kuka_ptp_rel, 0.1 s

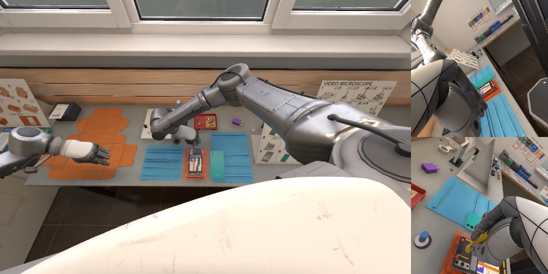R joints 68 15 -100 83 86 -99 -157, 503 -70 119, -3 -5 -100, -45 -89 6, 4, tips 17 41 133, 25 61 134, 7 62 134, -11 37 72. L joints 42 73 -79 88 -35 63 60, 452 302 240, -9 -29 -95, 30 91 -30, 0, tips 23 -48 87, 19 -50 134, 6 -47 80, -11 -44 71. Torso joints 914. Base. Head -18 60. Camera 120 -17 833, 47 -16 -87, -31 -95 0

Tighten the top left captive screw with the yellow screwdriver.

R: GRIP(0.0)
